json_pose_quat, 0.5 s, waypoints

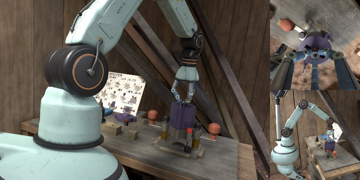R 389 -306 231, 1 0 -100, -21 -98 -1, 20, tips 0 -17 146, 16 9 146, -16 9 145. Base. Camera -511 -214 422, 97 13 -18, 15 -98 9
{"arm": {"position": [0.389, -0.306, 0.231], "rotation": [0.002, -0.995, 0.104, -0.004], "gripper": 0.020, "thumb": [0.000, -0.017, 0.146], "index": [0.016, 0.009, 0.146], "middle": [-0.016, 0.009, 0.145]}, "base": [0.000, 0.000, 0.000]}

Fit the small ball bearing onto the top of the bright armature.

{"arm": {"position": [0.389, -0.306, 0.226], "rotation": [0.004, -0.995, 0.100, 0.001], "gripper": 0.006, "thumb": [0.000, -0.011, 0.143], "index": [0.006, 0.003, 0.141], "middle": [-0.007, 0.005, 0.141]}}
